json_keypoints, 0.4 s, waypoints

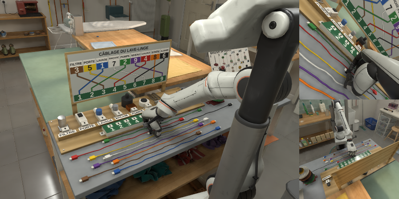R 537 82 2, 5 -20 -98, 97 24 0, 0, tips 25 54 154, 25 87 156, 9 62 102, -14 57 91, -30 56 82. Base. Camera -285 420 727, 81 -30 -51, -31 -95 6
{"arm": {"points": [530.9, 106.7, 118.9, 527.7, 80.0, 1.5, 547.0, 84.9, 1.6], "thumb": [24.6, 53.7, 154.0], "index": [25.2, 87.0, 155.9], "middle": [8.9, 61.8, 102.0], "ring": [-14.0, 57.3, 90.6], "little": [-30.0, 56.1, 81.8]}, "base": [0.0, 0.0, 0.000]}

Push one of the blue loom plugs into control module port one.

{"arm": {"points": [528.7, 109.4, 125.8, 524.9, 82.4, 8.5, 544.3, 87.3, 8.5], "thumb": [25.6, 58.7, 152.0], "index": [25.9, 81.6, 154.2], "middle": [8.9, 61.9, 94.8], "ring": [-13.9, 58.2, 84.2], "little": [-29.7, 57.8, 76.4]}}
